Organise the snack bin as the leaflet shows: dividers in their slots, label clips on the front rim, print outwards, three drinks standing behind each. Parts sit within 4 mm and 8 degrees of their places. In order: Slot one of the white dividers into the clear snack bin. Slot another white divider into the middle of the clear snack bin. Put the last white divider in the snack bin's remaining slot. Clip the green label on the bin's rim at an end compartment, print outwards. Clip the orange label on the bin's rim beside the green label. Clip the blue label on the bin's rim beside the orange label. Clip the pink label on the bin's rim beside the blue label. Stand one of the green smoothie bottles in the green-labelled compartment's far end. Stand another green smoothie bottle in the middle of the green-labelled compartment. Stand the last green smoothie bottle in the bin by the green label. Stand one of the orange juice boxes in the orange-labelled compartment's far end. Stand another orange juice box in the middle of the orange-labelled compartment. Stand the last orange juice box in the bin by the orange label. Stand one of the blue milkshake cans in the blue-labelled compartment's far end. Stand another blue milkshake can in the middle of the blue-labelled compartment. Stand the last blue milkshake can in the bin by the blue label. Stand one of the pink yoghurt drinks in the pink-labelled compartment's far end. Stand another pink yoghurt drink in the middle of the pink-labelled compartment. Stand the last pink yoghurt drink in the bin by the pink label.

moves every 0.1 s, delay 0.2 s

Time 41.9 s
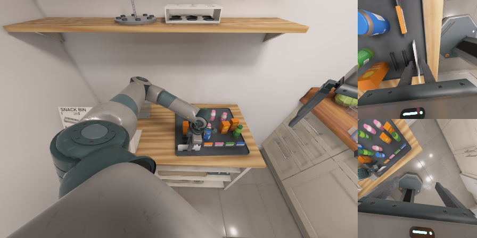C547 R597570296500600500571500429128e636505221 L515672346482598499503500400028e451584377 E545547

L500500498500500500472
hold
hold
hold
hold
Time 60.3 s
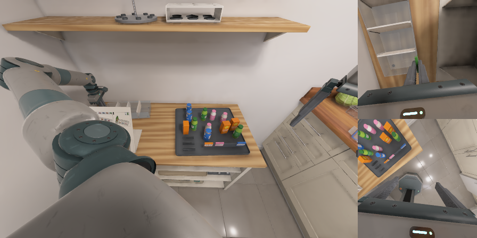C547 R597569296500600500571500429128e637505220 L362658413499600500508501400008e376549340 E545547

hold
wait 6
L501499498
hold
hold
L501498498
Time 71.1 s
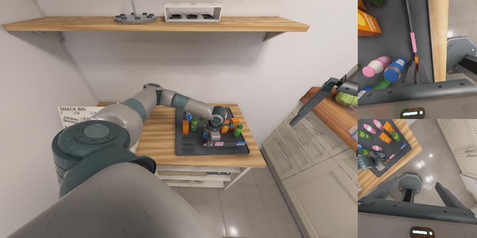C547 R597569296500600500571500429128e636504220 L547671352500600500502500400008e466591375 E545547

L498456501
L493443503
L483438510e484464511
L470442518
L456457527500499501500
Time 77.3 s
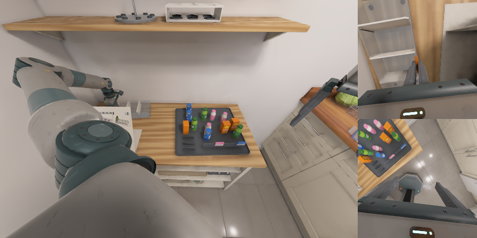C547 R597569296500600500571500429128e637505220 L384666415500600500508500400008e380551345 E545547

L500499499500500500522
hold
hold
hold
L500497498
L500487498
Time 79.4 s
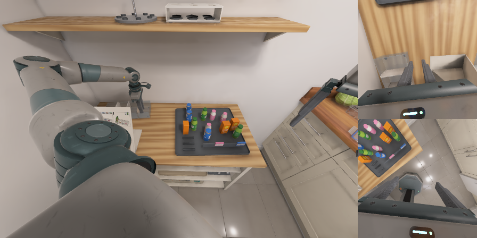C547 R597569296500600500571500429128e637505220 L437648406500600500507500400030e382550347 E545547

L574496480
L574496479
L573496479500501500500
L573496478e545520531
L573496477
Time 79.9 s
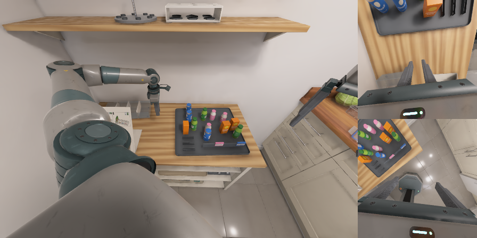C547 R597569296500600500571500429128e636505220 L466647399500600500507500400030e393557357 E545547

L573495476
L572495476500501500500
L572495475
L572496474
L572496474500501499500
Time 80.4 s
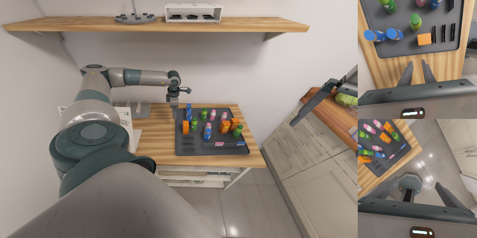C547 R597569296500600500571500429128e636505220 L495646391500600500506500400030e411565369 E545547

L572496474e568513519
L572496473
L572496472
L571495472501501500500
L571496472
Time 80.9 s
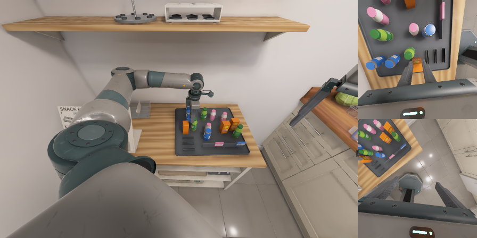C547 R597569296500600500571500429128e636504220 L524644381500600499505499400030e436571377 E545547

L571495472
L571496472
L571496472
L571496472500501499500
L571496472
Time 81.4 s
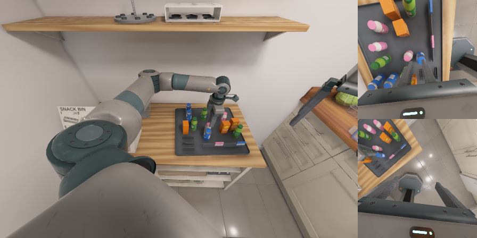C547 R597569296500600500571500429128e636504220 L552643371499600500504500400030e464575379 E545547

L571496472
L571497471
L569504472
L566513473501501499500
L555529478
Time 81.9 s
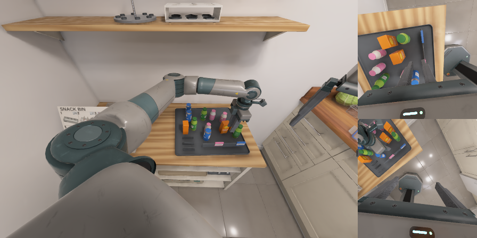C547 R596569296500600500571500429128e635504220 L580642360500600499503499400030e493577374 E545547

L542542483
L525545490
L512539495
L503525498
hold
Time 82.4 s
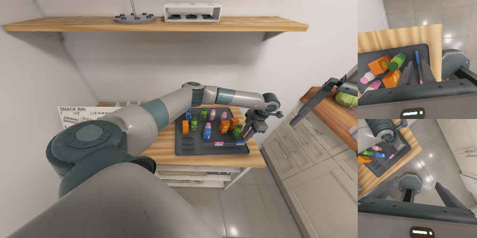C547 R596569296500600500571500429128e635504221 L598655353499600500502500400030e513582363 E545547

hold
hold
hold
hold
L499499500
L498499500
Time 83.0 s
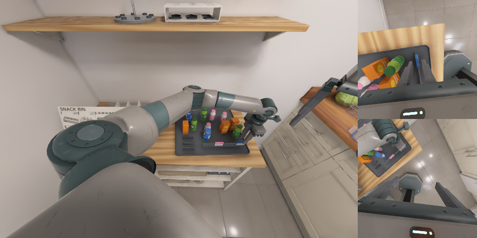C547 R596569296500600500571500429128e635504220 L599660353500600500502500400030e514585362 E545547

L498499501
hold
hold
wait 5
L498506499
L498514499
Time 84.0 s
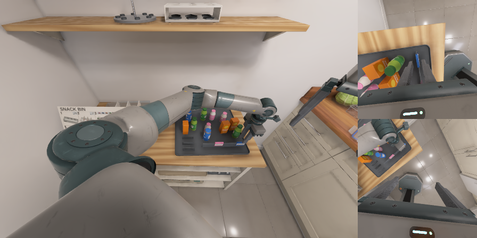C547 R596569296500600500571500429128e635504220 L599660353500600500502500400030e514585362 E545547

L498522498
L499524499
L499523499
L499519499
L499512499
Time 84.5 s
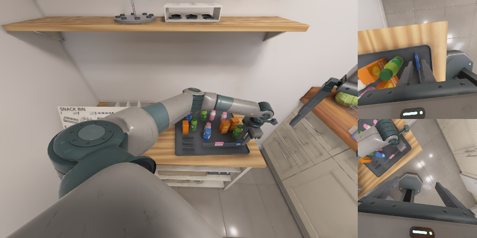C547 R596569296500600500571500429128e635504220 L599668353500600500502500400030e514589360 E545547

hold
L499501500500500500500
L499500500500500500470
L499499499
L499499499
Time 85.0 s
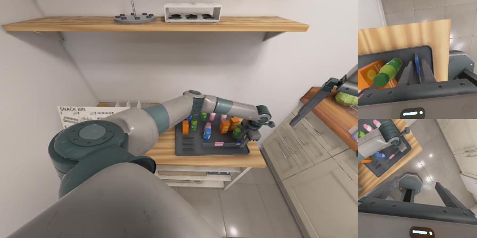C547 R596569296500600500571500429128e635504220 L599671353500600500502500400018e514591359 E545547

hold
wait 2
L499488499
L499475500
L497457501
L493445502
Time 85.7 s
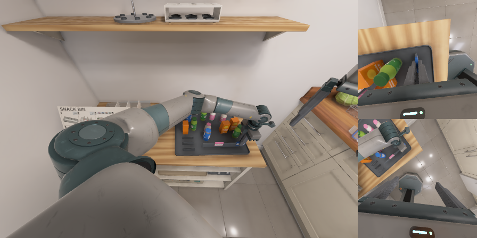C547 R596569296500600500571500429128e635504220 L599668353500600500502500400008e514589360 E545547

L482439505
L468442509
L453454515
L441468519499499501500
L433483522
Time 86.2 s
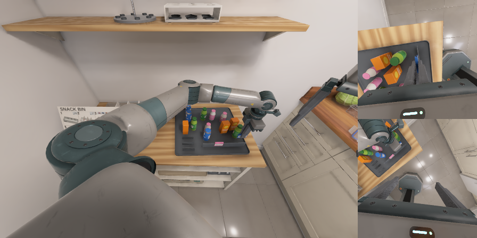C547 R596569296500600500571500429128e635504221 L593649355501600501502501400008e509581366 E545547

L429493522
L428498523
L428500522
L428500523500499501500
L428501522
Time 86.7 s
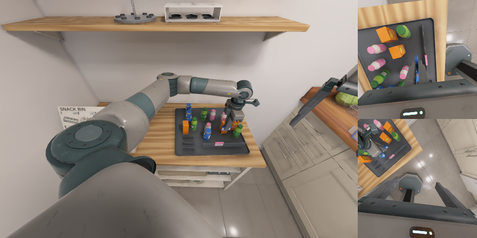C547 R596569296500600500571500429128e636504220 L567643364501600500503500400008e486577376 E545547

L428500522
L428500522
L428500522e430489498
L429500522e431487495
L429500522500499500500e432487491
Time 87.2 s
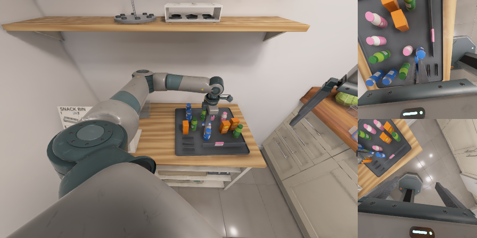C547 R597569296500600500571500429128e636504220 L539644373500600500504500400008e457576379 E545547

L429500522e434486488
L429500522
L429500522500499501500
L429500522
L430500522
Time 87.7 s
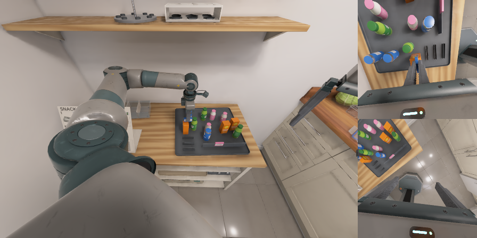C547 R597569296500600500571500429128e636504220 L508644383500600500505500400008e424569374 E545547

L430500522500499501500
L430499522
L429499522500499500500
L429499522
L429499523
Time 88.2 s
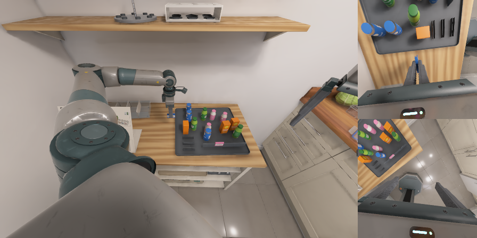C547 R597569296500600500571500429128e636504220 L481645392500600500506500400008e402562364 E545547

L429500522
L429500523
L429500522500499501500
L429499522
L430499522
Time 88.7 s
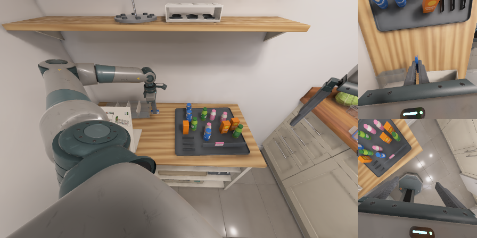C547 R597569296500600500571500429128e636504220 L456645401500600499506499400008e390555355 E545547

L429499522501499500500
L429499522e484491483
L429501522
L431504521
L439516519501499501500
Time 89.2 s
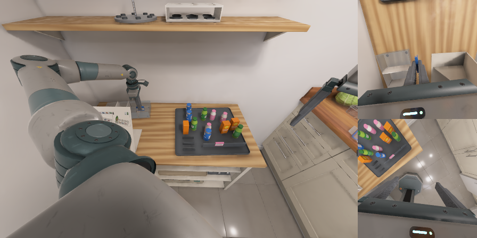C547 R597569296500600500571500429128e637505220 L425646411500600499508499400008e380548345 E545547

L449528516
L466533510
L481531505
L492520501
hold
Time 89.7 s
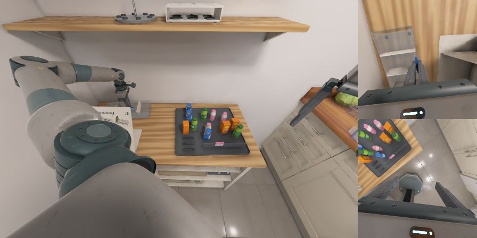C547 R597569296500600500571500429128e637505220 L407654417500600500509500400008e380549345 E545547

hold
hold
L500499499
hold
hold
hold
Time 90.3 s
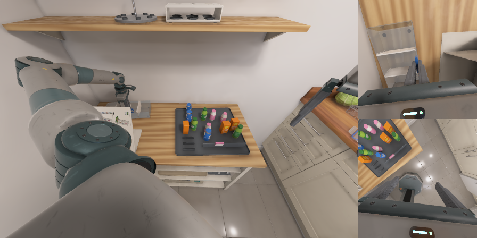C547 R597569296500600500571500429128e637505220 L405658417499600500509500400008e381550346 E545547

hold
hold
hold
L501498497500500499500
hold
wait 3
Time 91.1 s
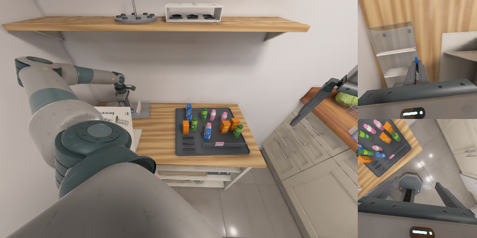C547 R597569296500600500571500429128e637505220 L406658417500600500509500400008e381550346 E545547

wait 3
L500502499
L501506499
L501510499
L501511499
L500512498
L500513499
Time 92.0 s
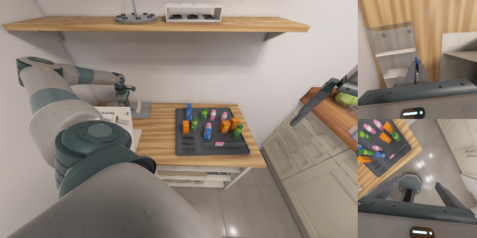C547 R597569296500600500571500429128e637505220 L406660417500600500509500400008e382551347 E545547

L500512499
L500511499
L500507499
hold
L500501499500500501500
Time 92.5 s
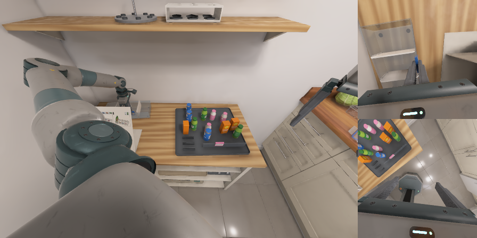C547 R597569296500600500571500429128e637505220 L406665417500600500509500400008e383552348 E545547

hold
hold
hold
L500499499500500500522
hold
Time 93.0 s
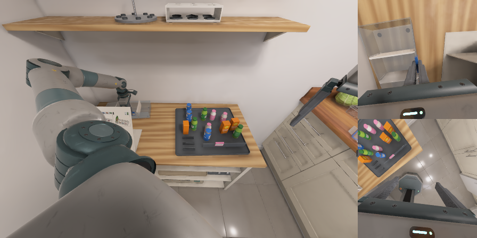C547 R597569296500600500571500429128e637505220 L406667417500600500508500400008e384553349 E545547

hold
L500498498
L500496498
L500486498
L501474498
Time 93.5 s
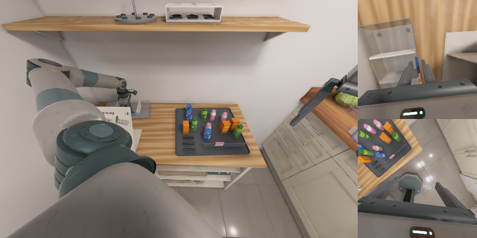C547 R597569296500600500571500429128e637505220 L406667417500600500508500400030e384553349 E545547

L508459496
L518450491
L535457484e491493490
L551470477500501500500e496498495
L564485472e503505504
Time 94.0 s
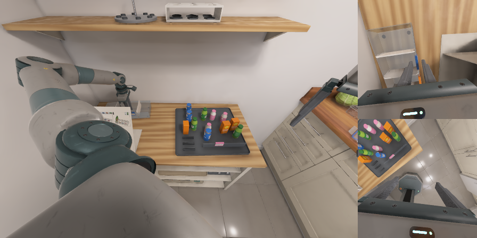C547 R597569296500600500571500429128e637505220 L408657416500600500508500400030e381549346 E545547

L569493471
L571496470
L572497469500501499500
L571497468
L571497468
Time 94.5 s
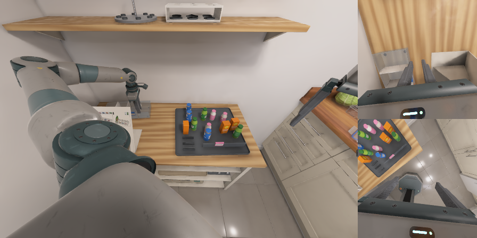C547 R597569296500600500571500429128e637505220 L431649407499600500508500400030e381550346 E545547

L571498469500501500500
L571498469
L572498469
L571498469
L571497469500501499500
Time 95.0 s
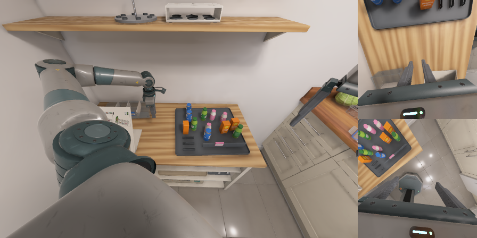C547 R597569296500600500571500429128e637505220 L460649395499600501506501400030e389555355 E545547

L571497469e550521531
L571497469
L571497469500501500500
L571498469
L571498469500501500500
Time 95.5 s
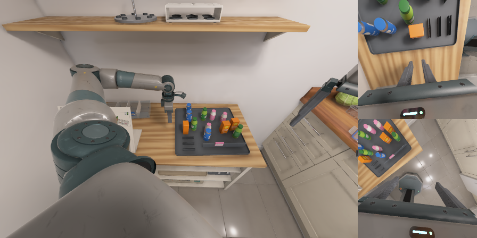C547 R597569296500600500571500429128e636505220 L488648384500600500506500400030e406564366 E545547

L571498469
L571497469
L572497469500501500500e576517515
L571497469e577515511
L571498469e578513507
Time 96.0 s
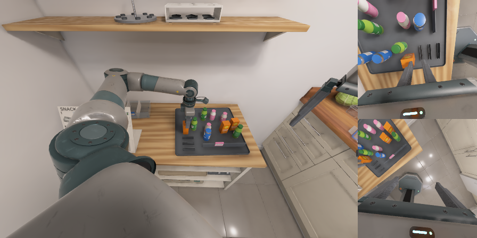C547 R597569296500600500571500429128e636504220 L516648372499600500505500400030e432573376 E545547

L571498469500501499500e577510503
L571498469e576509499
L570501469
L563513472
L553525476
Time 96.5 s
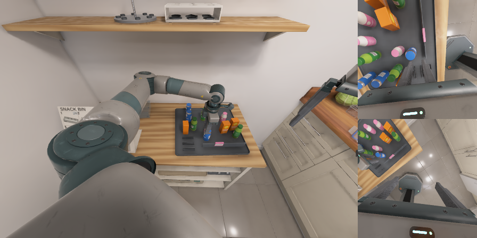C547 R597569296500600500571500429128e636504220 L544648361499600500503500400030e461578379 E545547

L536533483500501499500
L520532490
L507523496
hold
hold
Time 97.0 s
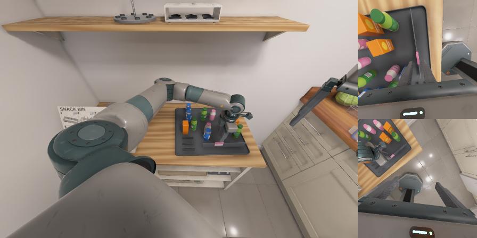C547 R596569296500600500571500429128e635504221 L563656353499600499503499400030e482584375 E545547

hold
hold
L500499499
hold
hold
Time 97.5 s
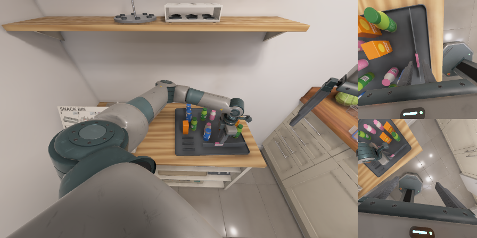C547 R597569296500600500571500429128e636504220 L564660352500600500502500400030e482586375 E545547

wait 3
L499507498
L499514498501500501500
L499522498
L499525499
L500523499
L499519499
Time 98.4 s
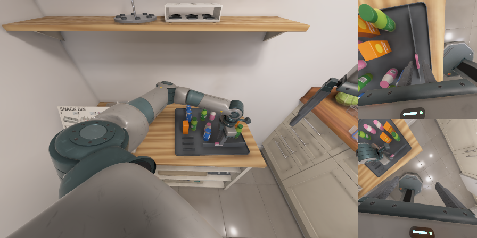C547 R597569296500600500571500429128e636504220 L564663352499600500502500400030e483588374 E545547

L499512499
hold
hold
L500500499500500499470
hold
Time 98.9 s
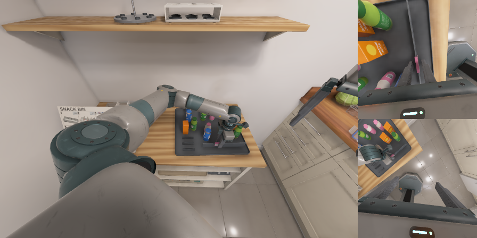C547 R597569296500600500571500429128e636504220 L564670352499600500502500400030e483591372 E545547

hold
L499499499
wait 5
L499500499
hold
hold
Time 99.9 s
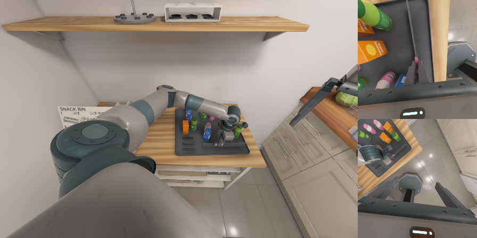C547 R597569296500600500571500429128e636504220 L564671352500600500502500400008e482592373 E545547

L499489499
L499476500
L498457500
L493444501
L481440504
L466444508
L450459512
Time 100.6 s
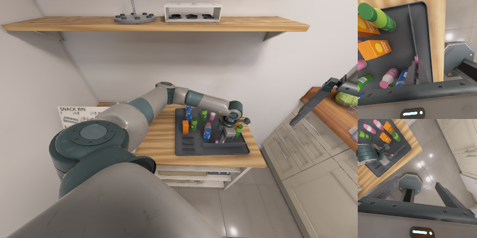C547 R596569296500600500571500429128e635504220 L563658352501600500502500400008e480584375 E545547

L438475516500499501500
L431490518
L428499518
L428504518499499501500e427489498
L428506518e427487494
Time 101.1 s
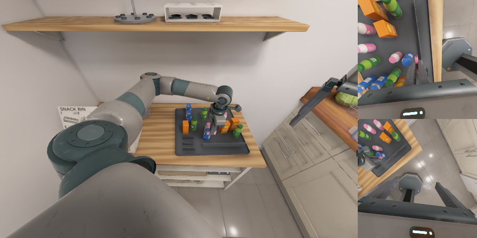C547 R597569296500600500571500429128e636504220 L542645358500600501503501400008e457577379 E545547

L429506520
L430506522500499500500
L430506525
L431506527
L432506529500499501500
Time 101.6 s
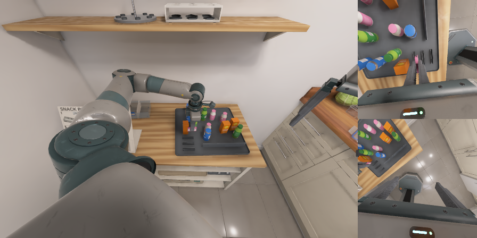C547 R597569296500600500571500429128e636504220 L517648365500600500504500400008e433573376 E545547

L433506531
L434506533
L435506535
L436506536501499500500
L436506537
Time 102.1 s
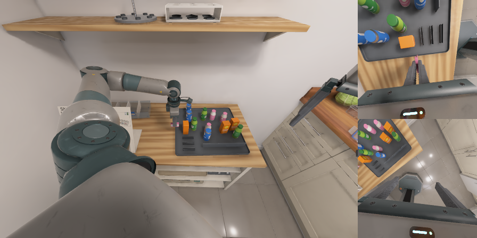C547 R597569296500600500571500429128e636505220 L488651379500600500505500400008e404564365 E545547

L436506538501498500500
L437505539
L437505539
L438505540
L438506541
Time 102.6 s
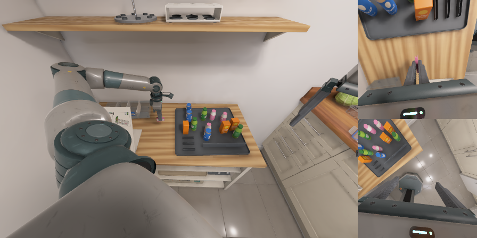C547 R597569296500600500571500429128e636505220 L463654394500600500507500400008e391557356 E545547

L440506541501499500500
L441506541
L445505539
L454504533501499501500
L466502525
